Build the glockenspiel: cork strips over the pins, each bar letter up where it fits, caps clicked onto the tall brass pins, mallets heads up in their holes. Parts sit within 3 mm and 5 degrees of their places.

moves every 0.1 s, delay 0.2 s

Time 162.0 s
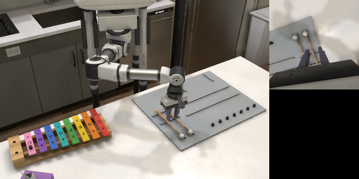C535 R545730524499600500409499458029e456678547

R557499513
R557500513
R558500514
R555501514
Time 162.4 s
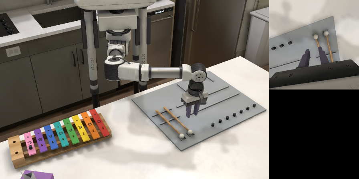C535 R568730529500600500409500458029e477677544

R550505512
R541513510
R528522506
R515527503
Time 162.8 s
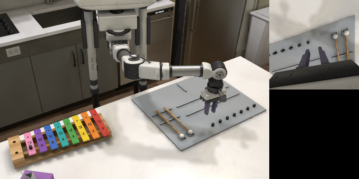C535 R590732534499600500409499458029e499678547

R506526501
R502520500
R500514500
R500508500
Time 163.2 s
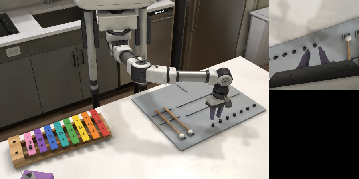C535 R595742536499600500409500458029e506683548

hold
R500501500
hold
hold
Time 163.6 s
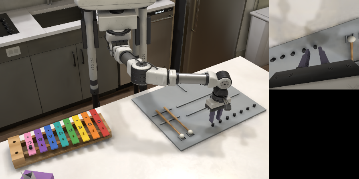C535 R596745536500600500409500458029e506685548

R498506499500500500496
R497511498
R497515498
R499514499
R499511499
R500508499
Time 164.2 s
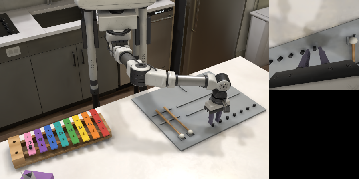C535 R595748535500600500409500458029e506686547

R500506499
R500504500
hold
hold
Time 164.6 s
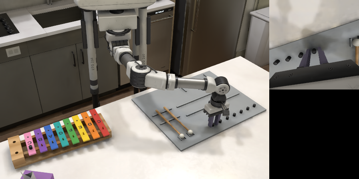C535 R595752535500600500409500458025e506688547

R500500500500500500474
hold
hold
hold
hold
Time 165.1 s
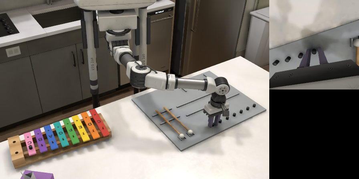C535 R595752535500600500409500458017e505688547

hold
R500499500
R500493500
R500486500
R500481500
R500482500
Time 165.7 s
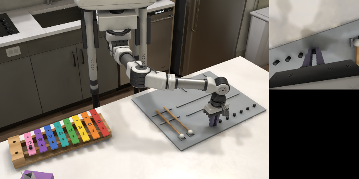C535 R595752535500600500409500458013e505688547

R500486500
R500492500
R500496500
hold
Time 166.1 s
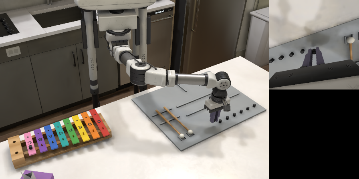C535 R595745535500600500409500458013e505684547

hold
hold
R500491500
R497481500
R489470498
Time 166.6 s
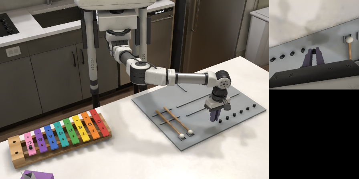C535 R595744535500600500409500458013e505684547

R478468495
R463474491e465490493
R451485489e452495492
R444494487
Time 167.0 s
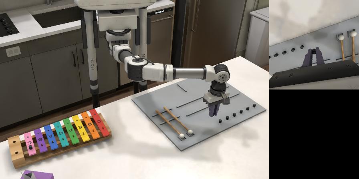C535 R590734534500600500409500458013e501679547

R443498487
R443500487
R443501487
R442501487
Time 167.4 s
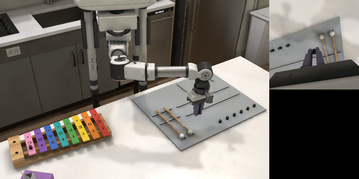C535 R569729529500600499409500458013e481677545

R443500487
R443500487501500500500
R443500487
R443501487e454506515
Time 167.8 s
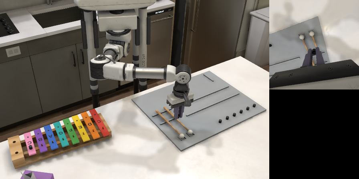C535 R546730524500600499409500458013e459677547

R443500487
R443500487
R443500487
R443500487
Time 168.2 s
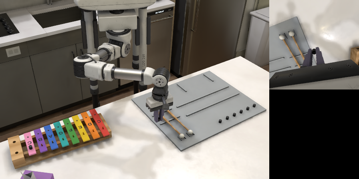C535 R524730519501600500409501458013e440678553

R443500487
R443500488501500501500
R442500488
R442500487e474506522
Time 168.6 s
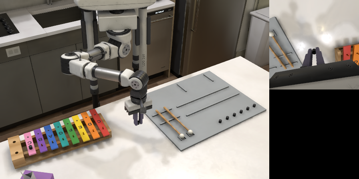C535 R501730513501600499409501458013e424680562

R443500487
R443500487
R443500487
R443500487
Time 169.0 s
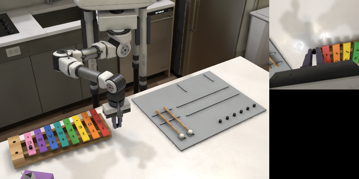C535 R477730508500600500409500458013e414682571

R443500487
R443500487
R443500487500500500500
R443500487
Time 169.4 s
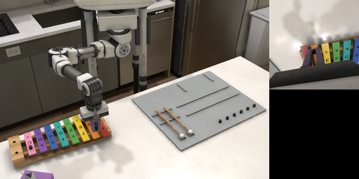C535 R454730503500600500409500458013e407682579

R443500488
R444499488
R445499488
R448499488
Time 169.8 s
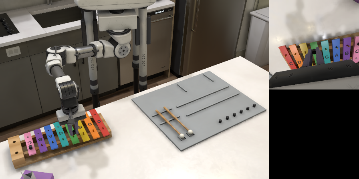C535 R431730498501600500409501458013e404683583

R453500489
R460502490
R467505492
R478510494
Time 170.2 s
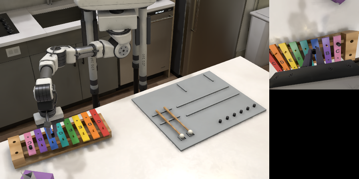C535 R410730493501600500409501458013e404683582

R486513497
R494513499
R497510500
hold
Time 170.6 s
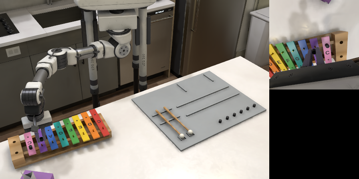C535 R400733491500600500409500458013e406685580

hold
hold
R501500500
R501502500
R500504500
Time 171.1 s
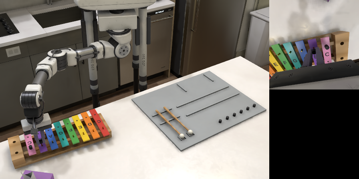C535 R399736491500600500409500458013e405686580

R500506500
R500506500
R500507500
R500506500
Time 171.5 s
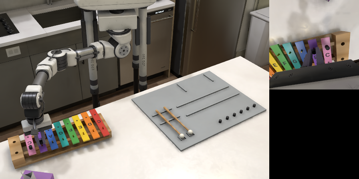C535 R399737491500600500409500458013e405687580

R500507500
R500506500
R500506500
R500508500
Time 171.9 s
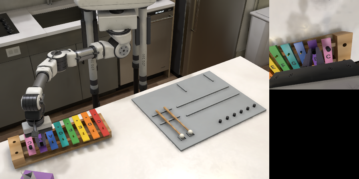C535 R399740491500600500409500458013e405688580

R500510500
R500512500
R500513500
R500501499
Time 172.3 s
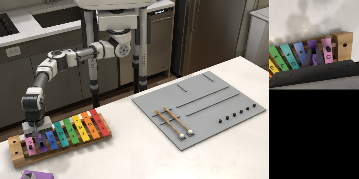C535 R399740491500600499409500458013e405688581

hold
hold
hold
hold
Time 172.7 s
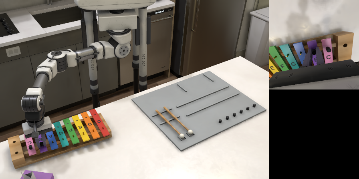C535 R399740491500600500409500458013e405688580

hold
R500500500500500500510
R500500500500500500507
hold
hold
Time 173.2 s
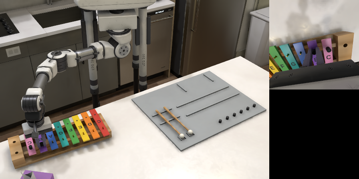C535 R399740491500600500409500458013e405688580

R500499500
R500497500
R500494500
R500493500
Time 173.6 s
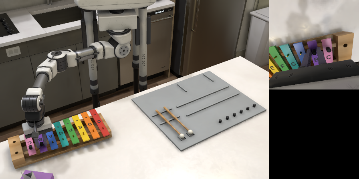C535 R399740491500600500409500458020e405688580

R500494500
R500495500
R500494500
R500494500
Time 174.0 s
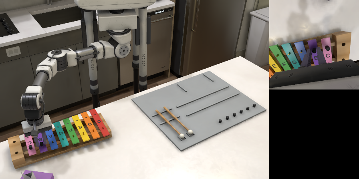C535 R399738491500600500409500458020e405687580

R500495500
R500497500
hold
R500500500500500500480
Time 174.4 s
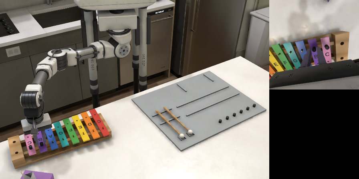C535 R399735491500600500409500458020e406686580

hold
hold
hold
hold
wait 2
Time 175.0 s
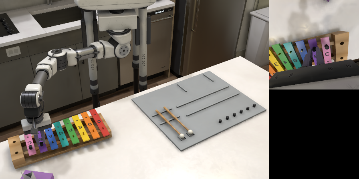C535 R399735491500600500409500458006e406686580

R500502500
R500505500
R500506500
R500506500
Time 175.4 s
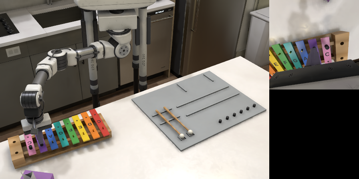C535 R399736491500600500409500458000e406686580

R500509500
R500511500
R500514500
R500516500
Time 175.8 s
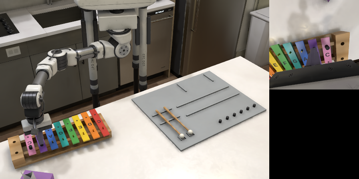C535 R399736491500600499409500458000e405686580

R500518500
R500520500
R500522500
R500525500
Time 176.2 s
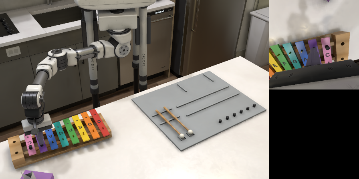C535 R399736491500600499409499458000e405687580

hold
R499503498501500500500
R500503499
hold
hold
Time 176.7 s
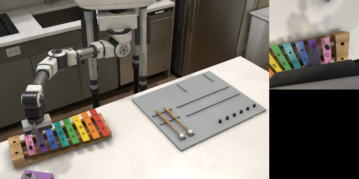C535 R399736490499600499409499458000e405686580

hold
hold
R502495503501500499500
R507487504501500499510
R520483506501500499508
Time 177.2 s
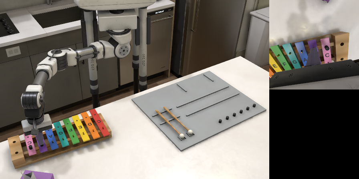C535 R399736490499600499409499458000e405686580

R535485508500500500512
R548492511
R555497513500500500511
R557501514
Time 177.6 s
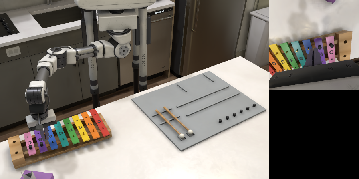C535 R407731492500600500409500458008e405683582

R557501514501500500506
R558501514
R558500514500500499504
R558500514
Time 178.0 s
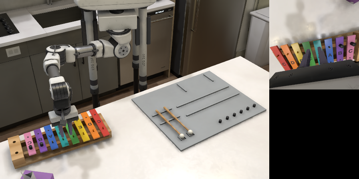C535 R429730498500600500409499458025e404682584

R557500514
R558501514
R557501514e513500483
R558500514e516501480
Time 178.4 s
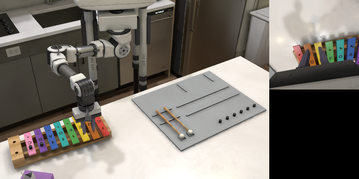C535 R452730504500600500409500458029e406681581

R557500514
R558501514
R557500514500500500500
R558500514
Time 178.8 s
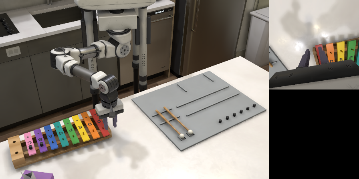C535 R476730509500600500409500458029e412680573

R558500514
R558500514
R557500514
R557500514
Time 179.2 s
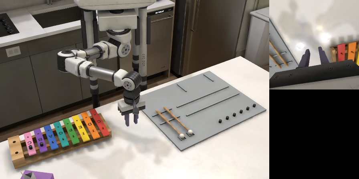C535 R499730515500600500409500458029e423678563

R557500514499500500500
R558500514
R558500514
R558500514
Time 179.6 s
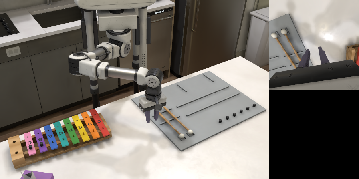C535 R522730521500600500409500458029e438676554

R557500514e548501486
R557500514e550503488
R557500514
R558500514
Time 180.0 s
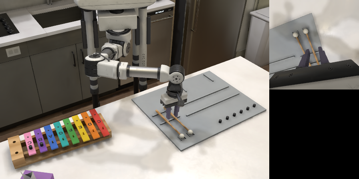C535 R545730527500600500409500458029e458675547

R558500515
R558500515
R557500514499500499500
R557499514
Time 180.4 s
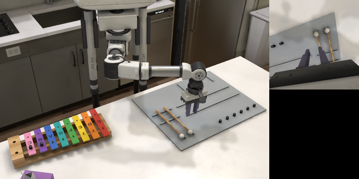C535 R568730533499600500409500458029e479675545

R556500514
R551504513
R544510511
R531518507
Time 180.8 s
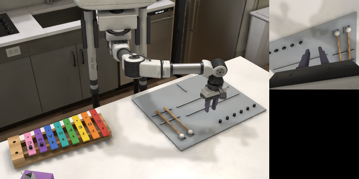C535 R591730538500600500409500458029e502676548

R519525504
R508527501
R503523500
R500516499
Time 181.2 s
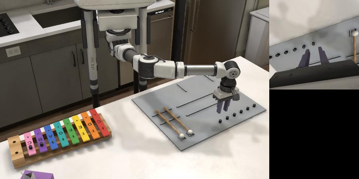C535 R605737542499600500409500458029e515680552

R500510500
R500505500
hold
hold
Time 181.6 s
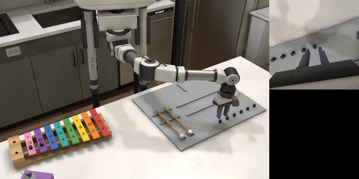C535 R606744542500600500409500458029e516684552

hold
R498505499500500500496
R497511498
R497515498
R499514499
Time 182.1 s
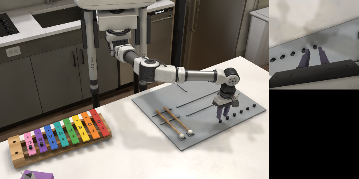C535 R606745542500600500409500458029e516684551

R500512500
R501508500
R500505500
R500503500
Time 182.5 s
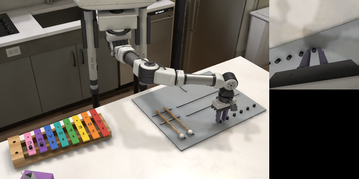C535 R605751541500600500409500458025e515687551

R500502500
R500501500
R500501500500499500474
hold
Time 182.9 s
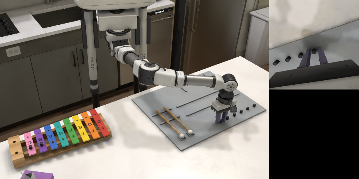C535 R605752541500600500409500458025e515688551

R500500500
hold
hold
hold
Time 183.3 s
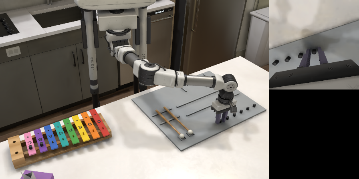C535 R605753541500600500410500457025e515688551

hold
hold
R500496500
R500489500
R500483500
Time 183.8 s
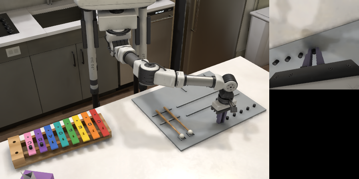C535 R605753541500600500410500457013e515688551

R500481500
R500484500
R500489500
R500494500
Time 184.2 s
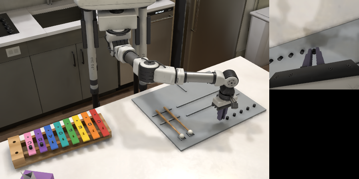C535 R605746541500600500410500457013e515685551

hold
hold
hold
R499491500
R497481500
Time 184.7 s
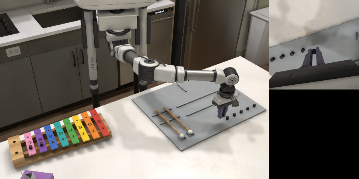C535 R605744541500600500410500457013e515683551

R489470498
R478467496
R462473493500501500500
R449484492
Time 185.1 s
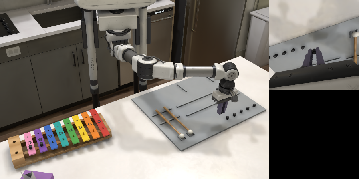C535 R602735541500600500410500457013e513680551

R442495490e443498486
R441499489e442499490
R441501490e443499494
R441500490e443498498
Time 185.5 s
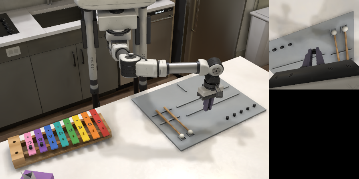C535 R582729537501600499409500458013e495675546

R441500490501500501500
R441501490
R441501490
R441501490
